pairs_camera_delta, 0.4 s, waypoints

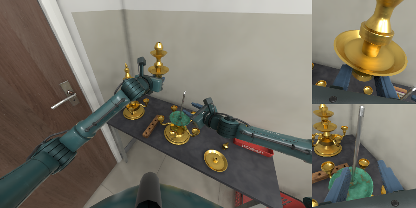R 171 22 600, -40 -30 87, 78 -61 15, 50. L 11 -122 560, 41 -36 84, 90 28 -32, 36. Base. Camera 663, 0 -76 -65

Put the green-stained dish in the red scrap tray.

R: position x=-11 y=+39 z=+12 rotation rx=-19.5 ry=+7.0 rz=+15.7 | L: position x=+0 y=-1 z=-3 rotation rx=+0.4 ry=+0.1 rz=-0.1 grip=-10 | base forward=+0 left=+0 turn_left=+0.0
